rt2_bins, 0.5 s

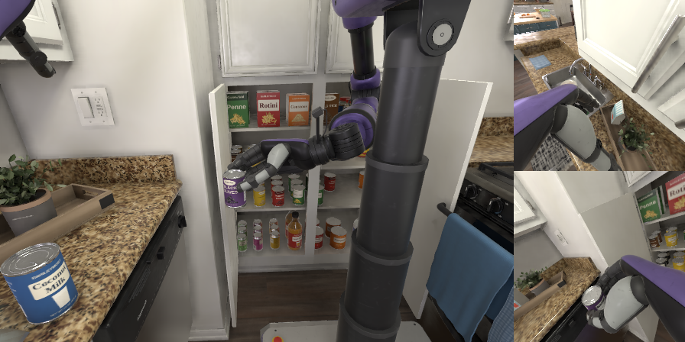R 396 -152 981, 80 39 -46, 44 -90 -1, 59, tips 26 40 217, 37 126 220, 7 125 219, -22 120 213, -48 123 191. L 784 100 1280, 39 -47 -79, -40 -86 32, 168, tips 26 19 216, 37 -182 218, 7 -183 219, -22 -184 213, -49 -181 180. Camera 338 549 1301, 0 -92 -39, -100 1 -3

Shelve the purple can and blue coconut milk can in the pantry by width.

0 62 62 105 127 128 100 188 128 128 128 128 128 128 128 128 128 128 128 128 128 128 128 127 128 129 128 128 128 0 128 128 128 128 128 128 128 128 128 128 128 128 128 128 128
